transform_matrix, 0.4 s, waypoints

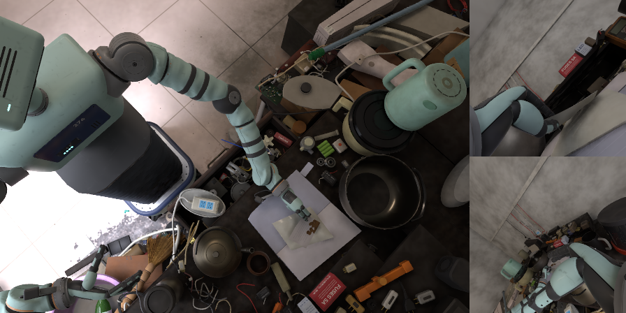R 425 -106 393, -16 98 -9, 97 14 -21, 81, tips 13 -10 103, 18 89 104, 3 90 105. L 699 317 50, 84 2 -55, -55 -2 -84, 0, tips 13 -29 104, 15 -40 104, 5 -37 57. Camera 543 139 1135, -15 14 -98, 70 71 0
right matrix: 0.197 0.967 -0.162 0.425 0.117 0.140 0.983 -0.106 0.973 -0.212 -0.086 0.393; gripper: 0.081; thumb: 0.013 -0.010 0.103; index: 0.018 0.089 0.104; middle: 0.003 0.090 0.105
left matrix: 0.031 -0.549 0.835 0.699 -1.000 -0.020 0.024 0.317 0.003 -0.835 -0.550 0.050; gripper: 0.000; thumb: 0.013 -0.029 0.104; index: 0.015 -0.040 0.104; middle: 0.005 -0.037 0.057

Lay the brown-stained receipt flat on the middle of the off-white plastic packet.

right matrix: 0.197 0.967 -0.161 0.425 0.117 0.140 0.983 -0.107 0.974 -0.212 -0.085 0.393
left matrix: 0.032 -0.703 0.711 0.707 -1.000 -0.022 0.022 0.318 0.000 -0.711 -0.703 0.055; gripper: 0.039; thumb: 0.012 -0.002 0.105; index: 0.013 -0.074 0.106; middle: 0.005 -0.037 0.062
